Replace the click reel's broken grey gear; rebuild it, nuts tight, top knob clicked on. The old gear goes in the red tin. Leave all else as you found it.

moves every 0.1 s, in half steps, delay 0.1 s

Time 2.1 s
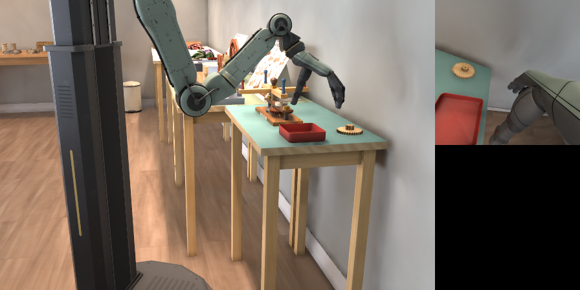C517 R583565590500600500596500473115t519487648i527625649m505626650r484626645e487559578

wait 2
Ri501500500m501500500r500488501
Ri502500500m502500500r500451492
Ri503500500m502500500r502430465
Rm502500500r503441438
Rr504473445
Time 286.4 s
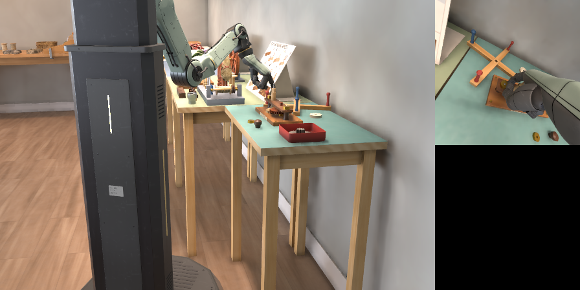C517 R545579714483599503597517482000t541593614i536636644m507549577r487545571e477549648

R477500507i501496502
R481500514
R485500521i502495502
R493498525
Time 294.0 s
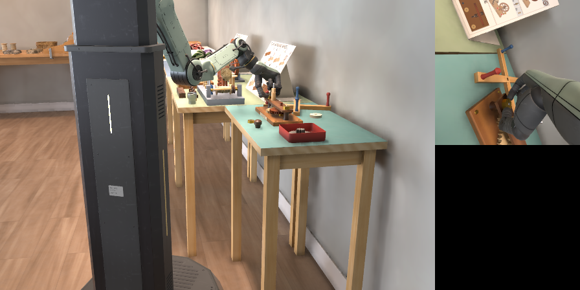C517 R563586717517591462593498535008t521536628i525575630m508552578r487550571e479544656

R499498498498554499500
R499498498498530501500m500501499r500501498
R499498498500514500500
hold
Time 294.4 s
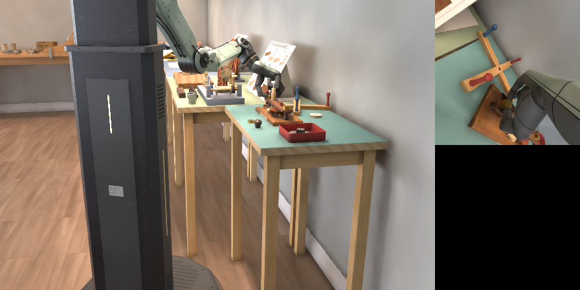C517 R562586716504590457600497503009t520536628i525575630m508554576r487551568e483538664

hold
Rt504510496i501489496
R498498501501502502500t501503499i500497499
Rt500499500i500501500
R499498498
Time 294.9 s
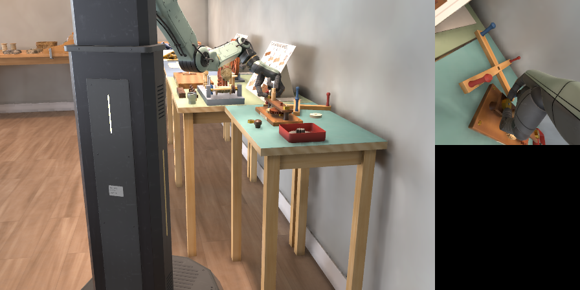C517 R562586716503590458600497502009t520536629i524575630m508554576r487551567e483537664

Rt500499500i500501500
R500496500t500499500
R501492502t500496500i500503500
R500486500t501492501i499507500m500499504r500499504
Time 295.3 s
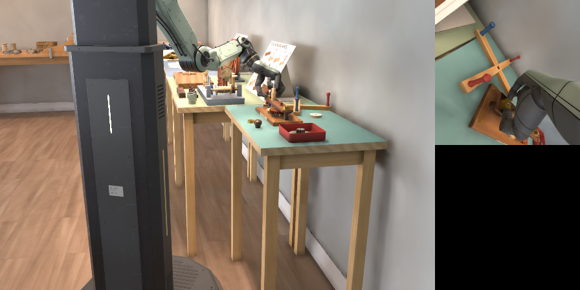C517 R562585716503591458600497501012t520534629i524577630m508554576r487551567e483537664

R498482501t502495500m500498508r500497507
R498482501i498504500m500498509r500498509
R500488500i499501500m500500507r500499507
Rm500501506r500500505
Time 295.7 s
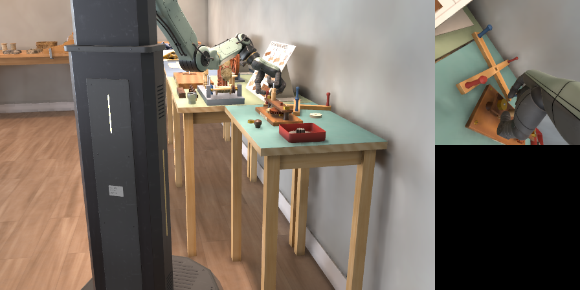C517 R562581716503591458600497501020t521528629i523584630m508552584r487549575e483537664

Rt501500500r500500503
hold
R500496500r500500501
R501484496500496500500t500503499i500498499
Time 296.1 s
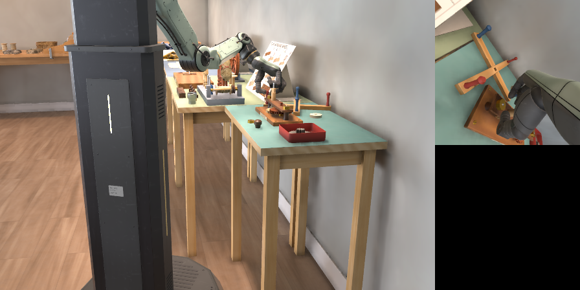C517 R562581716503591458600497501021t522528629i523584630m508553589r487549579e483537664

R501474489502490499500t500501499i500499500
R502468479504482501500t500503499i500497499m500500499
R503466468507474502500t500500501i500500501m500500501
R505472461507468502500t500500501
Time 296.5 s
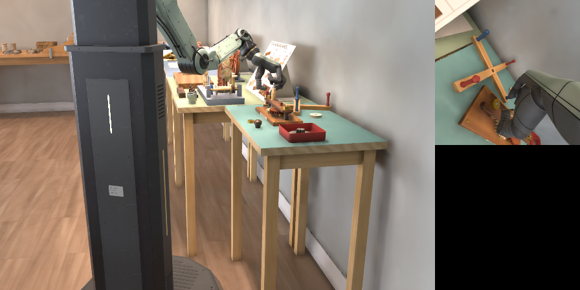C517 R563575713507592461599497512018t522530628i523582630m508553589r487549579e481543658

R505480459507468502500m500500501
R505488459509468502500
R505500459509466504500
R506506457508464506500
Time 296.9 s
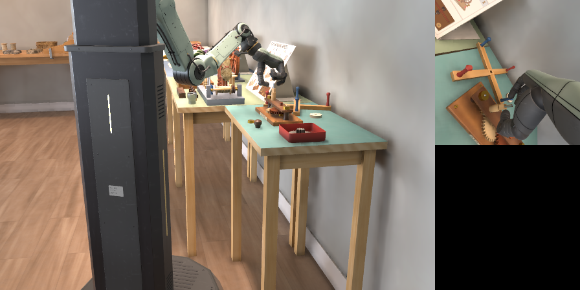C517 R564571706514594468594497533018t522530629i523582631m508553590r487549579e479549648

R508506456508464506500
R506508457508464506500
R507508458506466507500
R509508458506466507500
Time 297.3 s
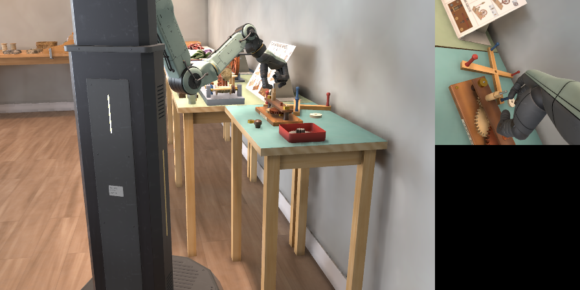C517 R566573696518596479579499561018t522530629i523583631m508553590r487549579e476555633

R509508458506464507500
R508508456507464508500
R508506456507466508500
R509508458505466509500
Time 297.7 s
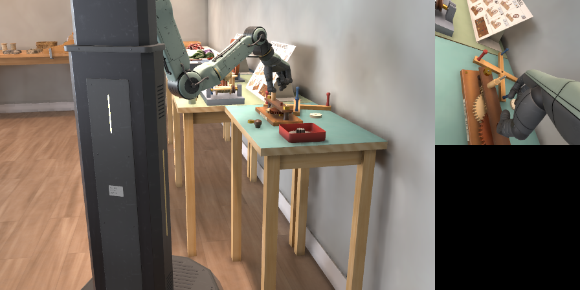C517 R567575687517598489560499580018t522530629i523583631m508553590r487549579e478556626

R509508458505464509500
R509508458503464510500
R509508458503464510500
R509508460503464512500
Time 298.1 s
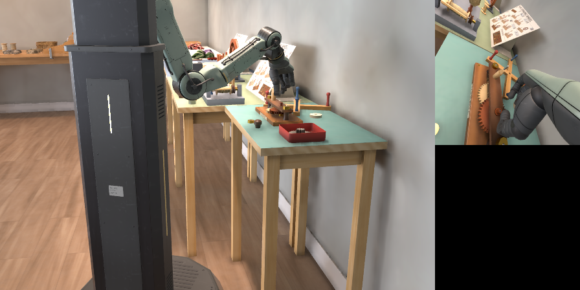C517 R569577678513599496535499594018t522530629i523583631m508553590r487549579e483554621

R509506460501466510500
R511506459499466511500
R509508460499464511500
R509510460499466511500
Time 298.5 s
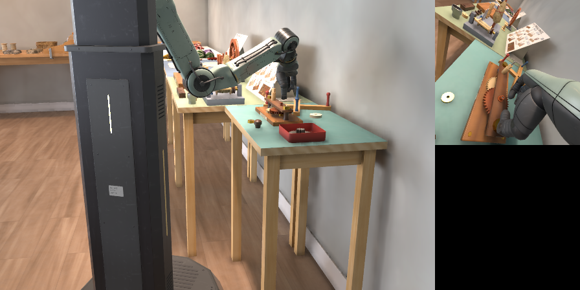C517 R571578669506600499509500600018t522530629i523583631m508553590r487549579e493550619

R508512464499468511500
R505518476500478506500
R502526487499490502500
R501526496499496502500
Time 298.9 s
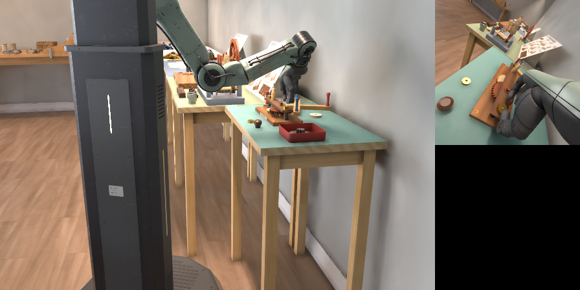C517 R572581662501600500489500599018t522530629i523583631m508553590r487549579e499547618

R500520500
R500514500
R500508500
hold
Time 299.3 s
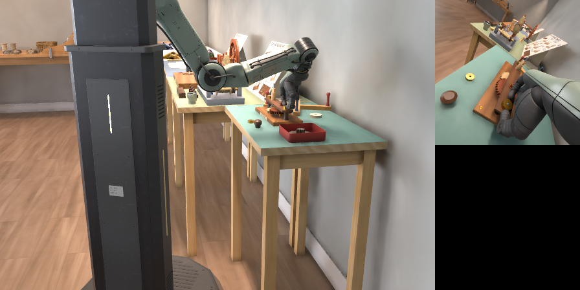C517 R572586662500600500487500599018t522530629i523583631m508553590r487549579e499547617

R498500501
hold
hold
hold
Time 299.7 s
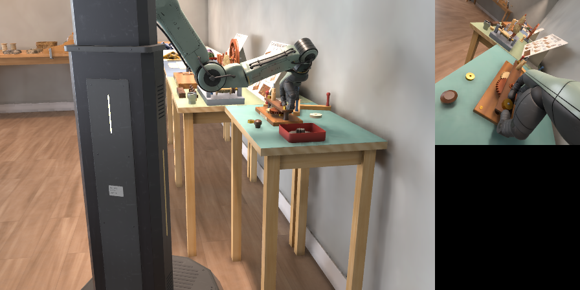C517 R572586662500600500487500599018t522530629i523583631m508553590r487549579e499548617

R500502500t500504500i500497500
Rt500505500i501495500
R500502500i501495500
Ri501495500
Rt500497500i500495500
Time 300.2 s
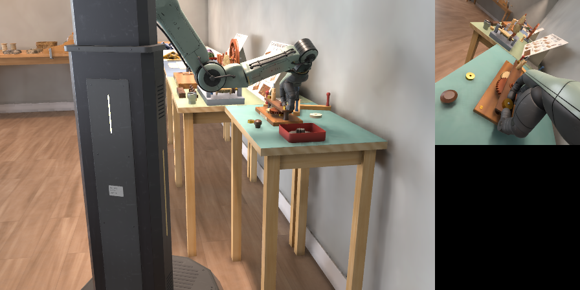C517 R572587662500600500487500599011t522534629i524577631m508553590r487549579e499548617

Rt500500499i500497499m500500499
R500500500500502500500t501507496i501493496m500500496r500500497
R500500500500504500500t501514494i502488493r500500496
R499500498500506500500t501513494i502487493m500500496
R500498500499514498500t501515494i503485493m500500496r500500497
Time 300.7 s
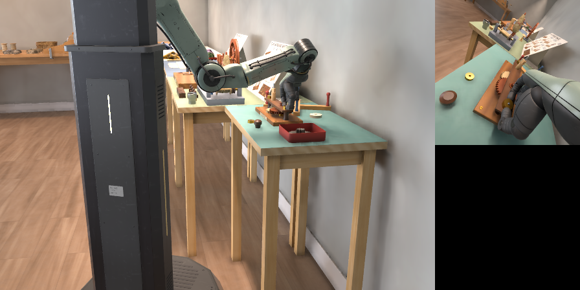C517 R572587662500600500489500599009t522535628i524575630m508553586r487549576e498548617

R499498498499538498500m500500496r500500497
R499500498500562500500m500500496r500500497
R499500498500572500500m500500496r500501497
R499500498500574500500m500500496r500501497
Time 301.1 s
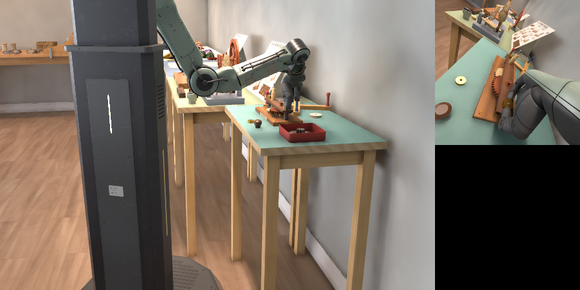C517 R572587662500600500517500599009t522536628i524575630m508553582r487549573e491552616

R498500499499574498500
R498500499499574498500t502514494m500501497r500501497
R498500499500570500500
R498500499500568500500
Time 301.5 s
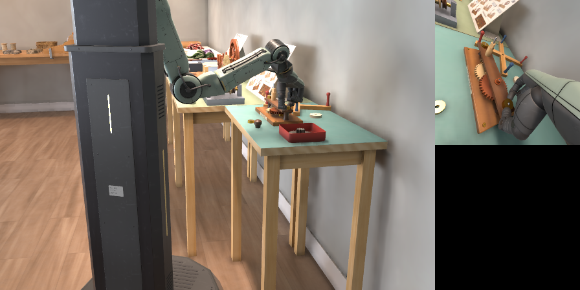C517 R572587661500600500572500569009t522536628i524575630m508554577r487550569e474558616

R498500499499568498500m500500499r500501499
R498500501499568498500
R498500501498566501500
R498500501498566501500
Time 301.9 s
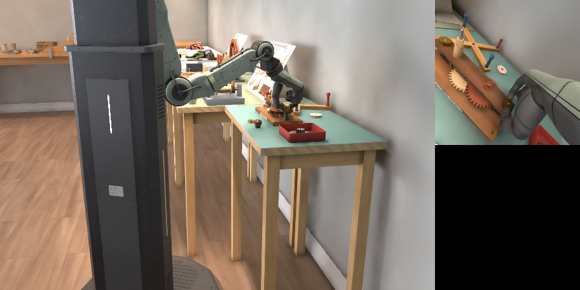C517 R572587661500600501595500530009t522536628i524575630m508554576r487551568e469559617

R498500501498568501500
R498500501498570501500
R498500501498572501500
R498500501498572501500
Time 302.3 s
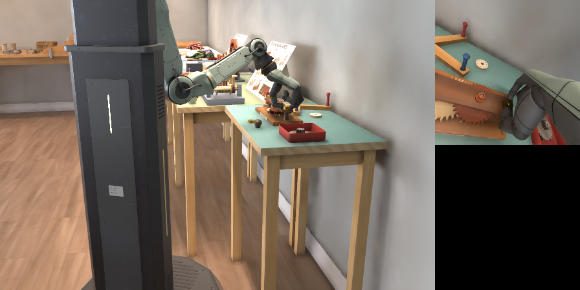C517 R571587661500600500596500472009t522536628i524575630m508554576r487551568e472558624

R498500501500564500500
R498500501500540500500
R498500501499518502500
R498500501499508502500
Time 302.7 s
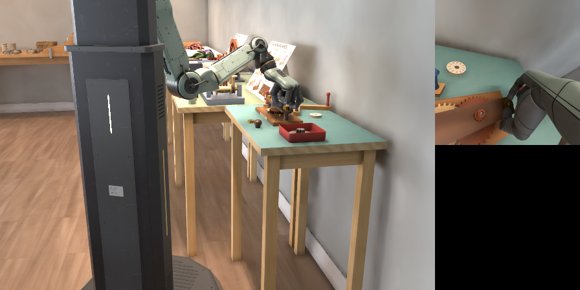C517 R571587661502600500579499439009t520536628i525575630m508554576r487551568e476556629

hold
Rt506514494
hold
hold
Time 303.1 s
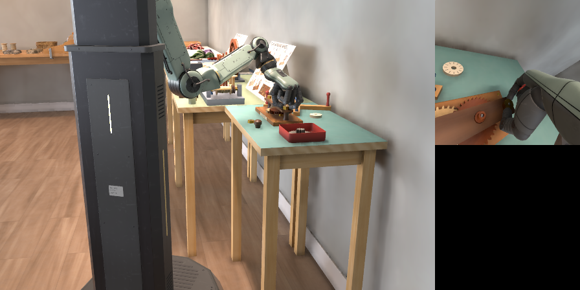C517 R571587661501600500577499437009t520536628i525575630m508554576r487551568e477555630

R500498500t503509497i501490496
Rt500502499i500498499
Rt499500500i500501500
Rt500499500
R500498500t500498500i500501500
R500496500
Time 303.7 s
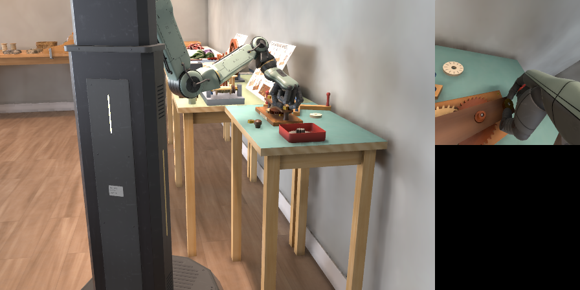C517 R571586661501600500577499437011t520535629i525577631m508554576r487551568e477555630

R500492500t501495500i500504499
R500488500t502493500i499508499m500499506r500498505
R500482500t502495500i499506500m500498509r500499506
R500480500i498503500m500499510r500499506
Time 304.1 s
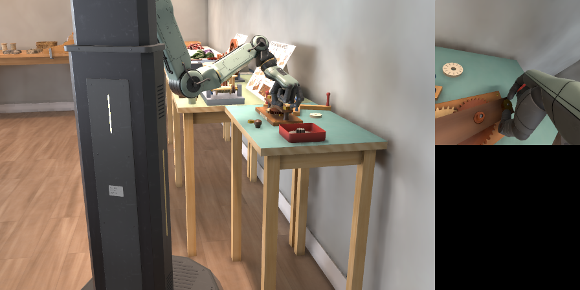C517 R571585661501600500577499436018t521530629i524581630m508553577r487551569e478555630

R499488498t501501500m500500507r500499506
R499496498m500501505r500499506
Rr500499504
hold
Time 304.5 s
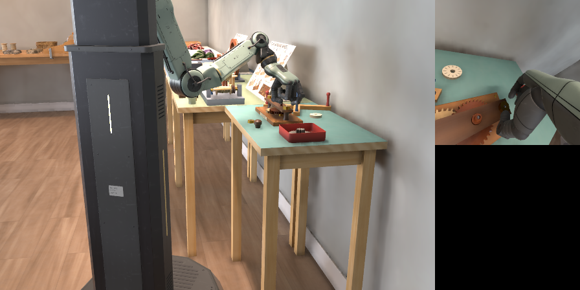C517 R571582661501600500577499436021t522528629i523584630m508552588r487549577e478555630

R501500502t500498500i500502500r500500501
R508496506500496500500t499494500i499505500
R518492513500488500500t499492503i499507503
R531490522500480500500
